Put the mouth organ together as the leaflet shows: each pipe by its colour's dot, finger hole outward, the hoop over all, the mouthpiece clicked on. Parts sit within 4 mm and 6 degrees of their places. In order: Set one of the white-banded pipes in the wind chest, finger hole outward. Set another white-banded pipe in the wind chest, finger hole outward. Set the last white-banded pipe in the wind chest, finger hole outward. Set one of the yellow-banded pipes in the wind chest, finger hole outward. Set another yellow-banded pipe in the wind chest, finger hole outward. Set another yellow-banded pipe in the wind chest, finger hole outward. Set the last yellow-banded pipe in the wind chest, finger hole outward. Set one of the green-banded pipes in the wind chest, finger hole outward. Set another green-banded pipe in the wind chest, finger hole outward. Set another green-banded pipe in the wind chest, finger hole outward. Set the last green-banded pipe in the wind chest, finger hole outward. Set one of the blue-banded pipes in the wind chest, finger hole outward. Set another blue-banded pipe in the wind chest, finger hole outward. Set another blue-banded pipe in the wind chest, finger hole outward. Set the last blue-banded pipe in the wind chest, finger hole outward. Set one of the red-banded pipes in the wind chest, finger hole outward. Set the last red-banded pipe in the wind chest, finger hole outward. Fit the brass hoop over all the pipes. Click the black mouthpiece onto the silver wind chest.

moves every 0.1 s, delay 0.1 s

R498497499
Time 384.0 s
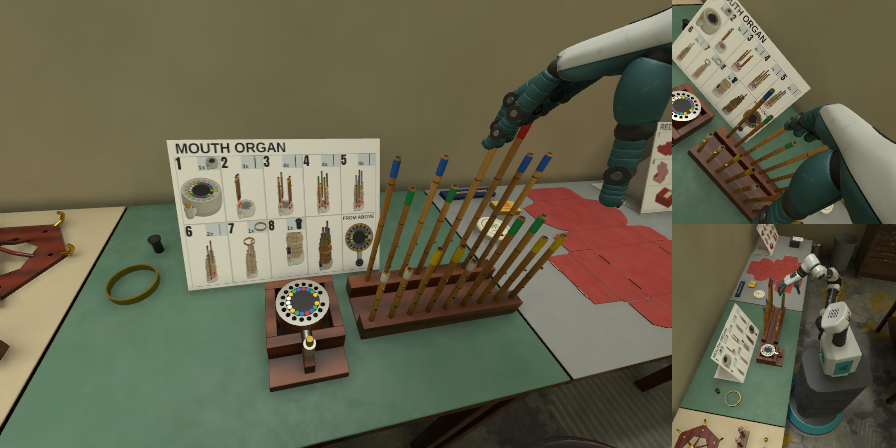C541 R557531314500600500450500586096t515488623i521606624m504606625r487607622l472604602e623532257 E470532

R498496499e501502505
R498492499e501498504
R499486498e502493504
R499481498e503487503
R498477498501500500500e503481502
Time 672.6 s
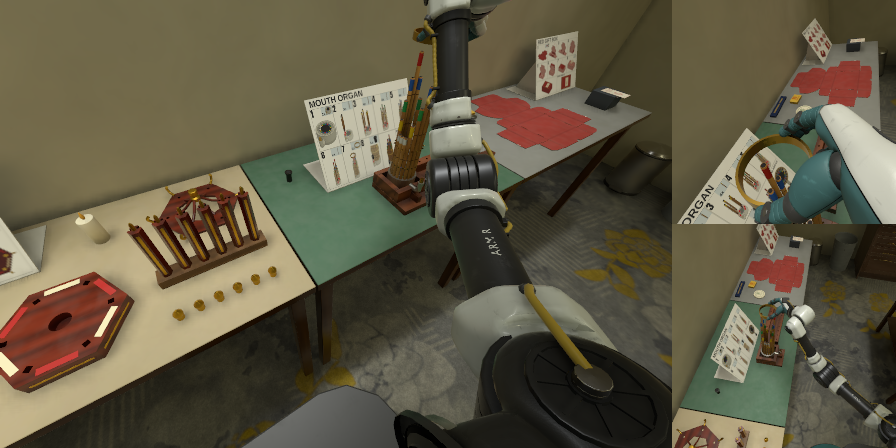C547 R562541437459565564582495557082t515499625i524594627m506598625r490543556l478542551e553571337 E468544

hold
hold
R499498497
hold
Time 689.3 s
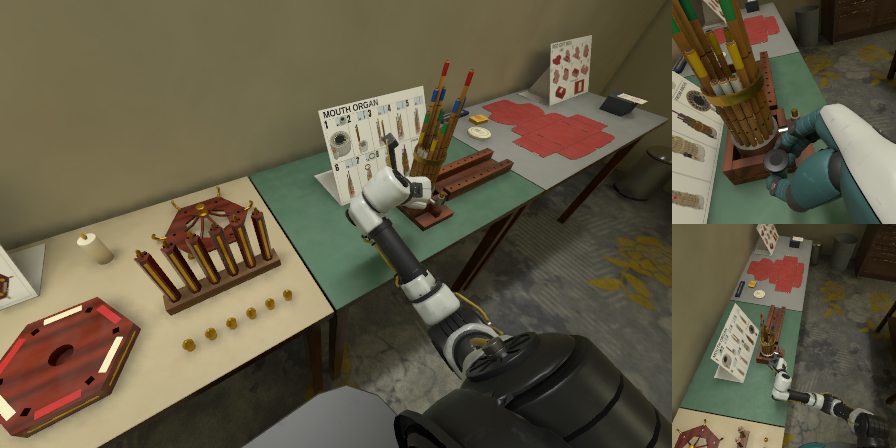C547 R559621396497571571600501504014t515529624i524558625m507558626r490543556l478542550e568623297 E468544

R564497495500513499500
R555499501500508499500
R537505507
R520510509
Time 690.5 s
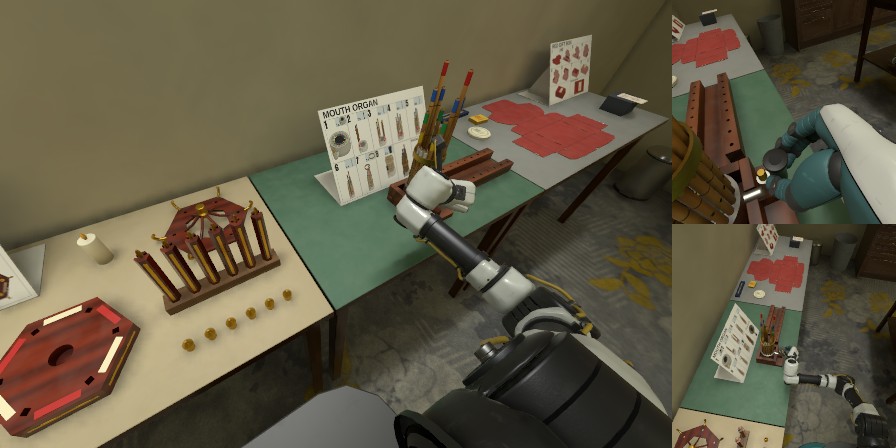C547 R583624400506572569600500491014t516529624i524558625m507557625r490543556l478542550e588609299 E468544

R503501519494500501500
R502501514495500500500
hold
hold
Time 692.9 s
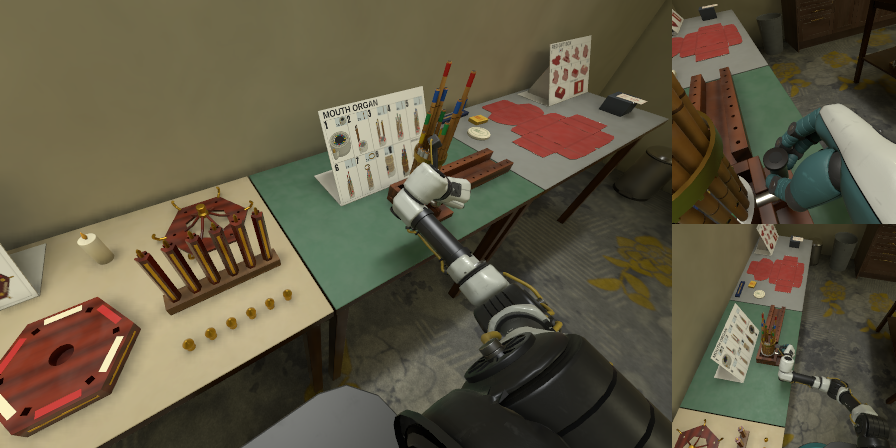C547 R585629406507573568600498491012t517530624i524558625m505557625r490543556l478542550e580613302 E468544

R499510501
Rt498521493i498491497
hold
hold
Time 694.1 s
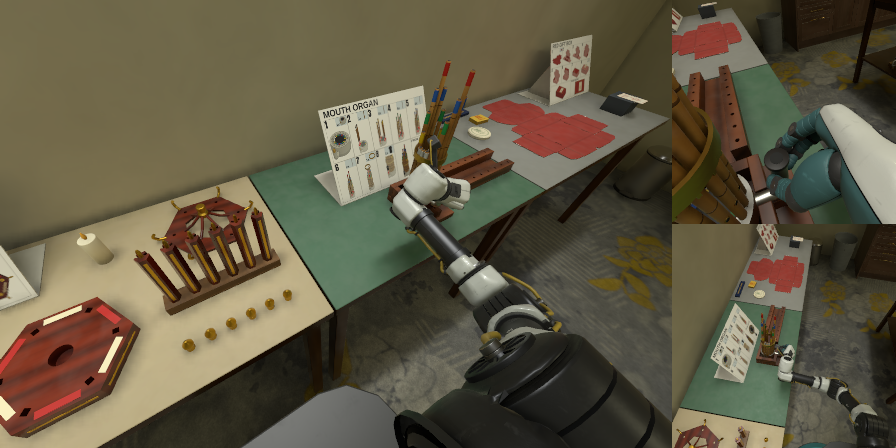C547 R584630406507574567600498491012t515530624i523558625m504557625r490543556l478542550e580613301 E468544

Rt497521493i499491497m501487494
R499498499
hold
hold
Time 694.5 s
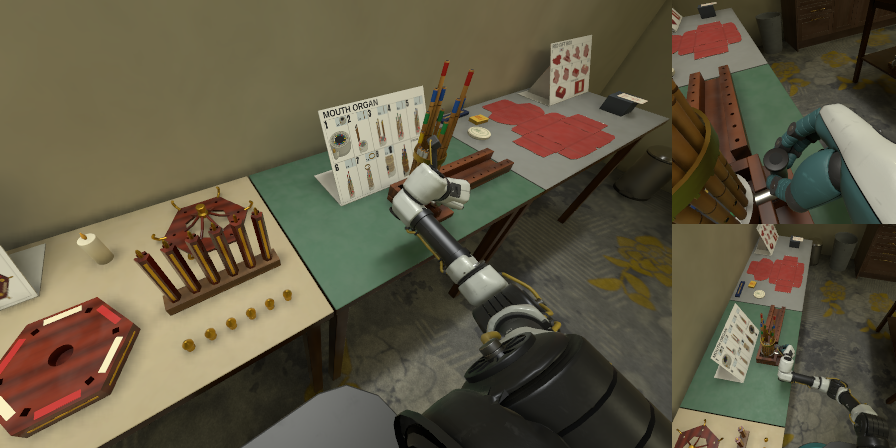C547 R584630406507574567600498491013t515530624i524558625m507557625r490543556l478542550e580613301 E468544

R499497499
hold
hold
hold
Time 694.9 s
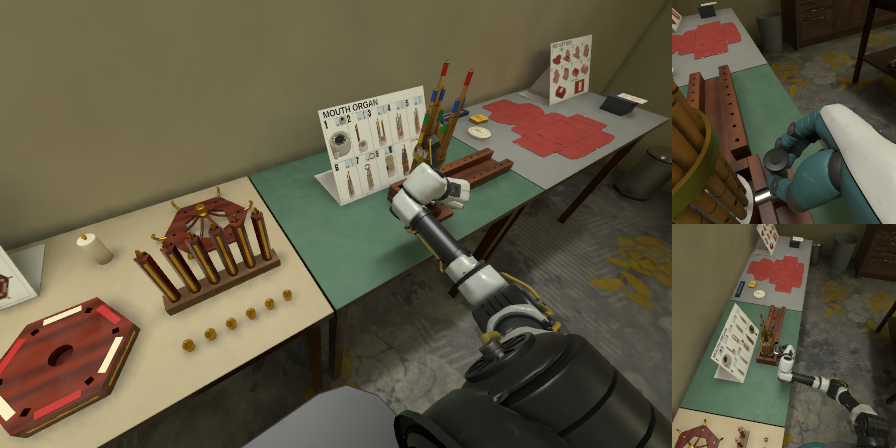C547 R584630406507574567600498491013t515530624i524557625m507557625r490543556l478542550e580613301 E468544

hold
R499497499
R499496499
hold
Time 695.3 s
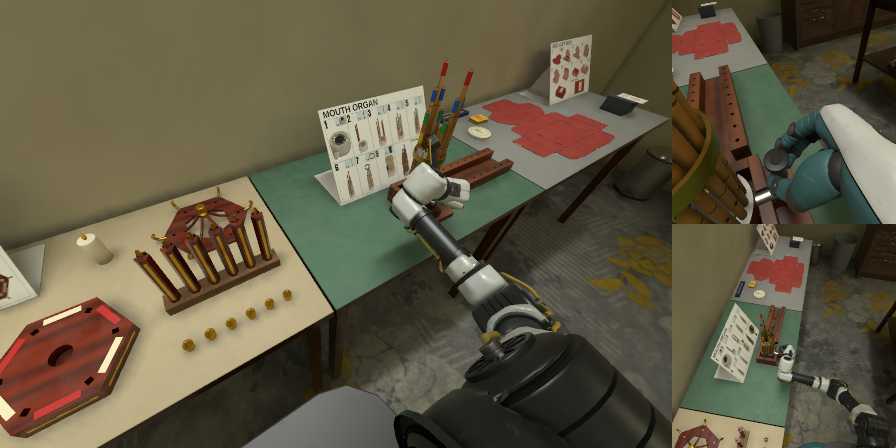C547 R584630406507574567600498491013t515530624i524557625m507557625r490543556l478542550e580613301 E468544

hold
R499497498
R499498498t499516495i499494498m499490495
Rt500506498i499498499m500496498
Rt500499500i500501500m500501500
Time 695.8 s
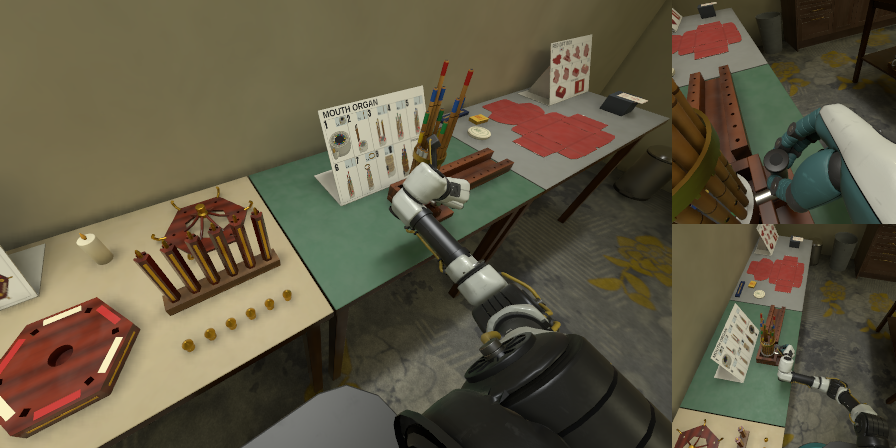C547 R584630406507574567600498491013t515529624i524558625m506558625r490543556l478542550e580613301 E468544

Rt500497500i500503500m500503500
R499498499t500495500i500505500m500505500
Rt500489500i501513500m500515500r500498504l500499503
Rt500494500i500512500r500499504
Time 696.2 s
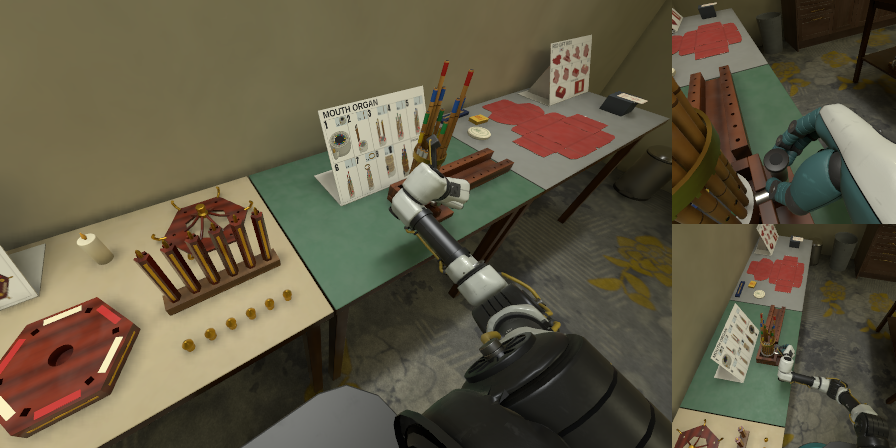C547 R584630406507574567600498491027t515523624i524565626m507565625r490542557l478541551e580613301 E468544

Rt500498500m500507500r500498507l501498506
Ri499502500l501499503
Rr500500503
R499498497t500495500i500505500m500505500r500500502l500500502
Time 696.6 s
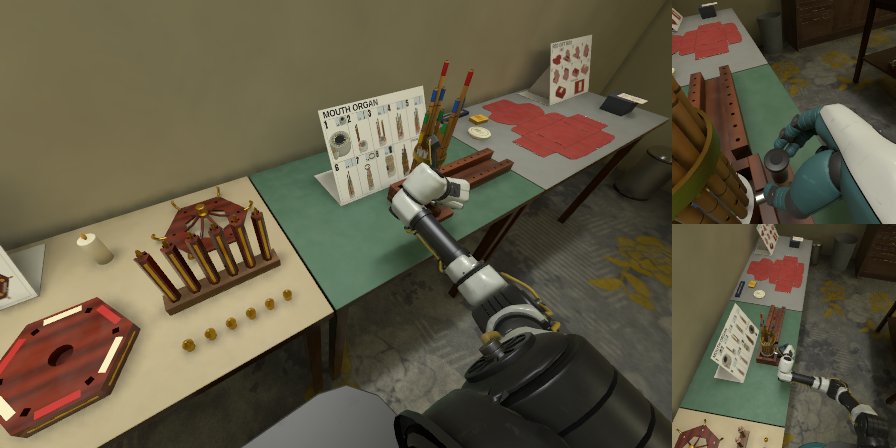C547 R584630406507574567600498491037t515521624i524572626m507573625r490540563l479540556e580613301 E468544

R499497487t500488500i500512500m500512500r500500502
R498495476r500500502
R497490466l500500502
R496483463r500500501
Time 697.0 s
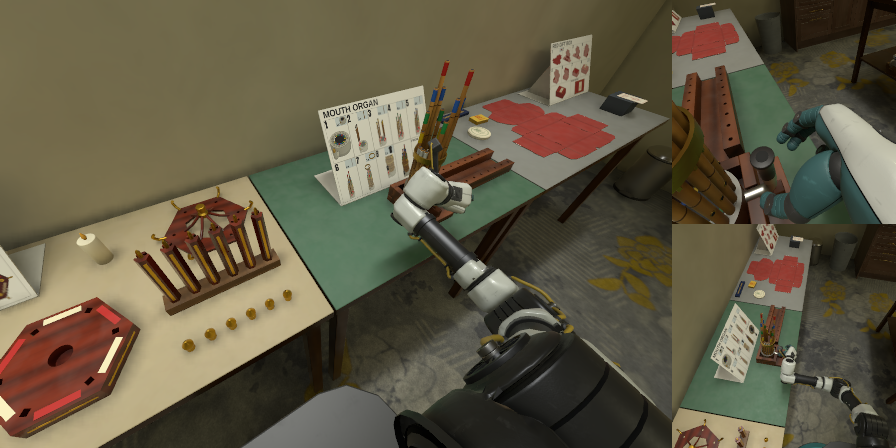C547 R583628398507574567600498491059t515510624i524584626m507584626r490541566l478539558e587610297 E468544

R497480468
R497481476
R497488487
hold
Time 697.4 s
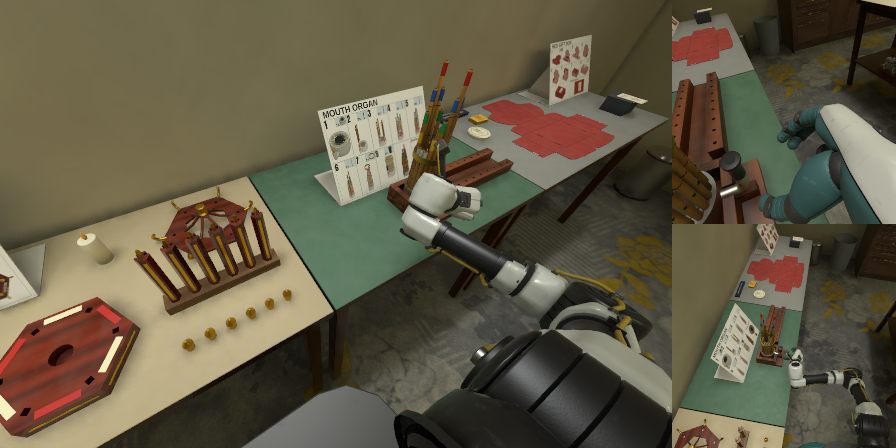C547 R582622389507574567600498491061t515509624i524584626m507584625r490540566l478539559e601597295 E468544

hold
hold
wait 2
R499499500
hold
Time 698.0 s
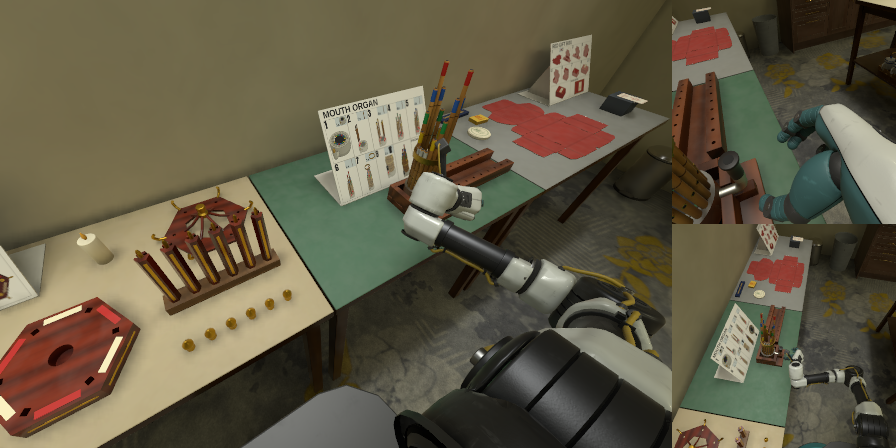C547 R582622388507574567600498491061t515509624i524584626m507584625r490540566l478539559e601597295 E468544

hold
hold
hold
R499499499
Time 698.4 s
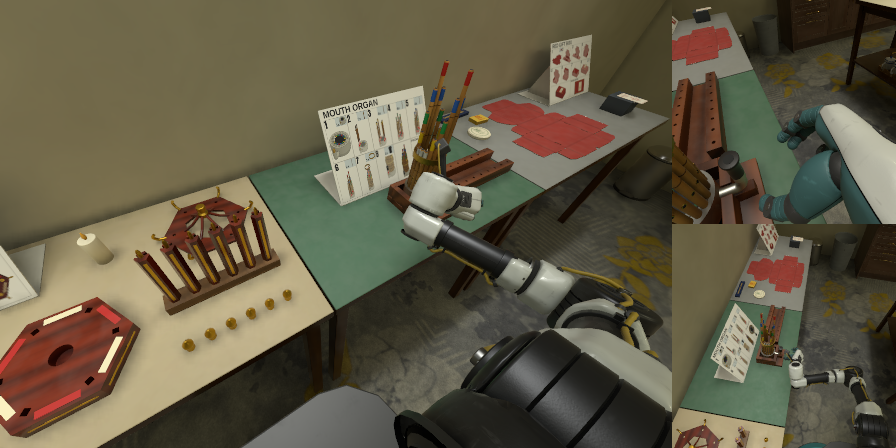C547 R582622389507574567600498491061t515509624i524584626m507584625r490540566l478539559e601597295 E468544

hold
hold
hold
hold
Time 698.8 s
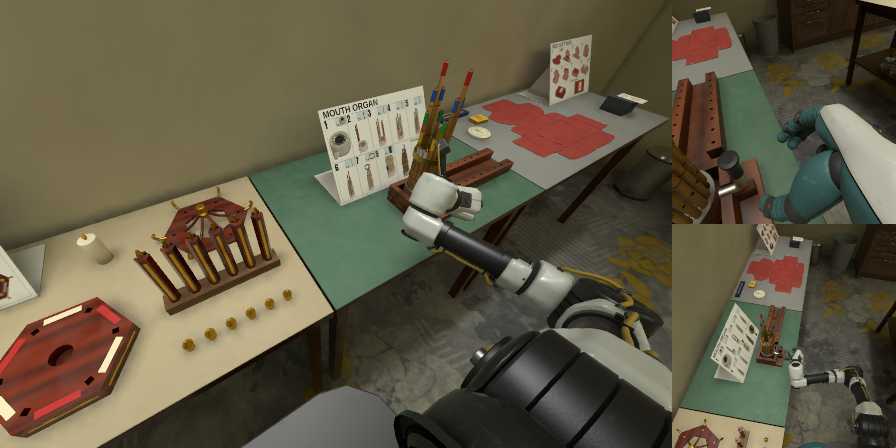C547 R582623388507574567600498491061t515509624i524584626m507584625r490540566l478539559e601597295 E468544

hold
hold
hold
hold
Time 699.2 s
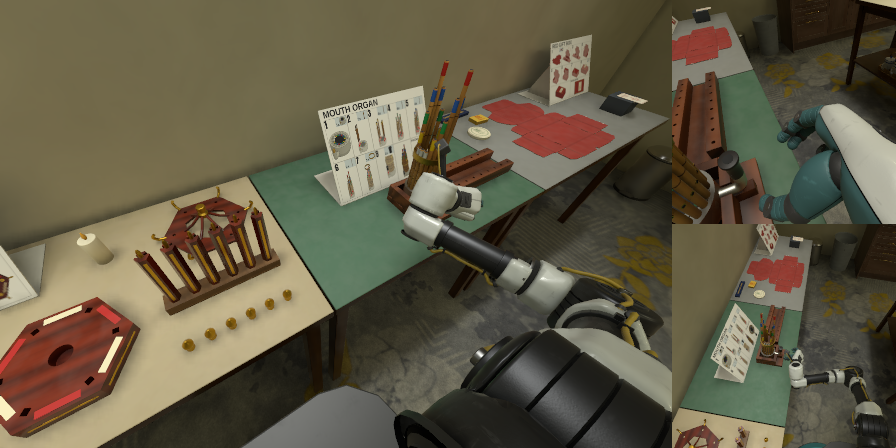C547 R582623388507574567600498491061t515509624i524584626m507584625r490540566l478539559e601597295 E468544

done
